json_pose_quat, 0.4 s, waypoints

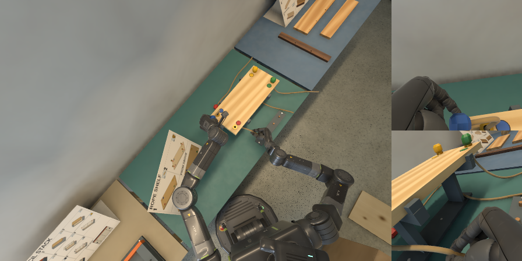R 535 -267 937, 68 49 -55, 60 -80 3, 0, tips 16 39 124, 18 49 125, 6 45 62, -10 43 56, -22 42 50. L 667 -70 1092, 30 -44 -85, -82 -57 0, 14, tips 14 -27 124, 15 -65 125, 7 -45 62, -10 -43 56, -22 -42 51. Base. Camera 261 65 2162, 34 -2 -94, -42 -90 -13
{"right": {"position": [0.535, -0.267, 0.937], "rotation": [0.138, -0.834, -0.282, -0.454], "gripper": 0.000, "thumb": [0.016, 0.039, 0.124], "index": [0.018, 0.049, 0.125], "middle": [0.006, 0.045, 0.062], "ring": [-0.010, 0.043, 0.056], "little": [-0.022, 0.042, 0.050]}, "left": {"position": [0.667, -0.070, 1.092], "rotation": [0.127, 0.851, -0.447, 0.246], "gripper": 0.014, "thumb": [0.014, -0.027, 0.124], "index": [0.015, -0.065, 0.125], "middle": [0.007, -0.045, 0.062], "ring": [-0.010, -0.043, 0.056], "little": [-0.022, -0.042, 0.051]}, "base": [0.000, 0.000, 0.000]}

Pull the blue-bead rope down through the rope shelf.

{"right": {"thumb": [0.018, 0.058, 0.117], "index": [0.021, 0.029, 0.115], "middle": [0.006, 0.045, 0.063], "ring": [-0.010, 0.043, 0.055], "little": [-0.021, 0.041, 0.051]}, "left": {"position": [0.668, -0.072, 1.092], "gripper": 0.015, "thumb": [0.014, -0.025, 0.124], "index": [0.015, -0.067, 0.125], "middle": [0.007, -0.045, 0.063], "ring": [-0.011, -0.043, 0.056], "little": [-0.021, -0.041, 0.051]}}
